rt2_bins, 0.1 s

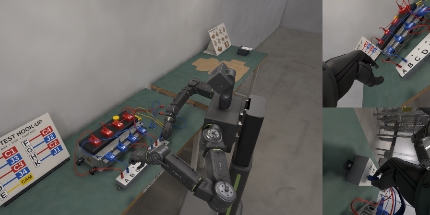R 400 38 67, 54 54 -65, -72 69 -2, 0, tips 10 32 104, 13 52 105, 6 38 53, -8 36 47, -18 35 43. L 379 430 235, 30 12 -95, -92 29 -25, 15, tips 12 -20 104, 13 -58 105, 5 -36 62, -8 -34 56, -18 -33 50. Base. Camera -22 1124 1137, 30 -76 -58, -93 -37 1

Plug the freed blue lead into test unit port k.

0 128 128 128 128 128 128 255 128 128 128 128 128 128 128 128 128 128 128 128 128 128 128 128 128 128 128 128 128 208 128 128 128 128 128 128 128 128 128 128 128 128 128 128 128 128 128 128
